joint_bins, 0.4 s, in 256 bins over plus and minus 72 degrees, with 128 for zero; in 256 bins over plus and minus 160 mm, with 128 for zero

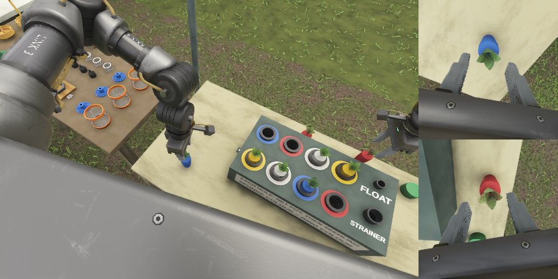R joints 90 40 -122 69 -59 11 29, 581 -433 119, 0 1 -100, 100 5 0, 51. L joints 88 25 -121 126 -65 -19 100, 369 190 120, 0 0 -100, -100 -4 0, 51. Torso joints 834. Base. Camera 113 21 725, 46 15 -87, 31 -95 0

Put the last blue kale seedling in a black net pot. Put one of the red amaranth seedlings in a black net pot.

127 127 128 125 128 129 127 118 127 129 127 128 129 127 126 118 128 128 128 128
